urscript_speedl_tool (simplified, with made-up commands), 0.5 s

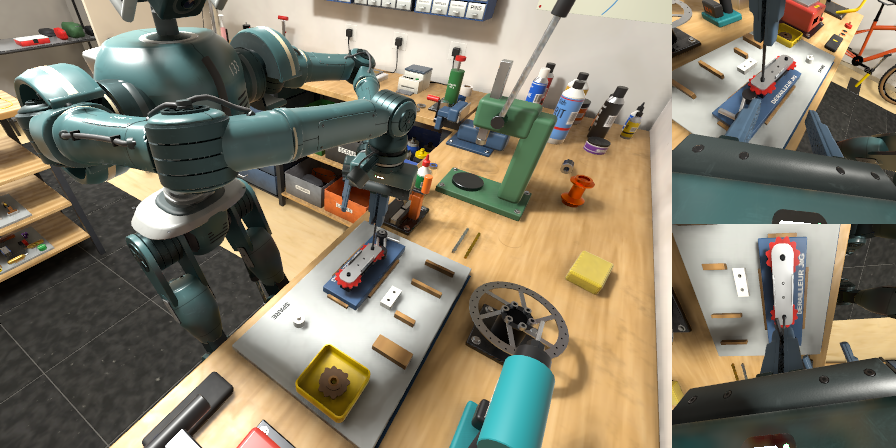R 93 411 519, 0 100 0, -91 0 41, 3. L 70 458 613, -18 47 -86, -98 0 20, 60. Base. Camera 557, 2 64 77, 100 -3 0

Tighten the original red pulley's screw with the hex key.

right: speedl(in_tool([0.000, 0.000, -0.009, 0.00, 0.00, -1.75]), a=5)
right: rq_move(254)
left: speedl(in_tool([0.000, 0.000, 0.000, 0.00, 0.00, 0.00]), a=5)
left: rq_move(115)
set_base([0.000, 0.000, 0.000])
